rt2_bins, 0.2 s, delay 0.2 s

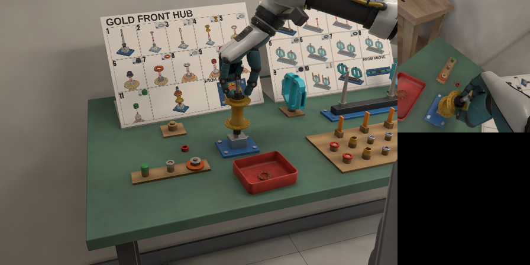R 456 -432 141, -1 0 -100, 76 65 -1, 14, tips 15 26 124, 15 68 125, 7 43 72, -10 40 63, -22 39 58. Base. Camera 164 245 458, 44 -75 -50, -87 -49 -4

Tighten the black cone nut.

0 129 129 128 129 129 182 217 128 128 128 128 128 128 127 128 129 128 128 128 128 128 128 128 128 128
